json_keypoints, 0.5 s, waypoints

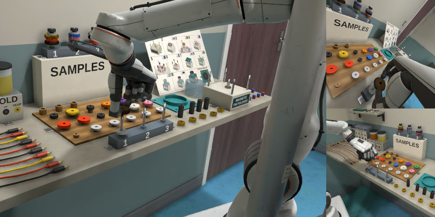R 450 196 98, 7 -1 -100, 66 -75 5, 25, tips 23 34 154, 24 96 157, 9 64 89, -14 61 79, -31 60 72. Base. Camera -360 558 463, 80 -49 -36, -49 -87 10
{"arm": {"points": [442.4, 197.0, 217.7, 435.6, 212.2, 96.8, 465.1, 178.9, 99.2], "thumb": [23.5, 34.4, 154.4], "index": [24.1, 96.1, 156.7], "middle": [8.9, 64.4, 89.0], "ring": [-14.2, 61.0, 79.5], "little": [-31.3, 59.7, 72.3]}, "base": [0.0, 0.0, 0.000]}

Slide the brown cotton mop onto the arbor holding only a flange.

{"arm": {"points": [440.1, 200.0, 208.8, 441.8, 205.6, 88.0, 461.2, 183.7, 90.9], "thumb": [23.8, 43.6, 151.7], "index": [25.7, 86.4, 153.2], "middle": [8.9, 64.4, 88.9], "ring": [-14.4, 61.5, 78.9], "little": [-30.8, 59.7, 72.3]}}
